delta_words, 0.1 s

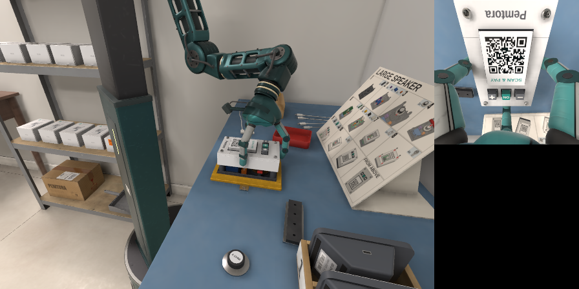R 115 314 535, 0 100 0, 69 0 73, 114, tips 0 -67 153, 57 33 153, -55 32 153. Base. Camera 1239, 0 48 88, 100 0 0

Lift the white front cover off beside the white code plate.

R up 14 tipaway 0 close 15t500516501i477487500m522487499 B500500500
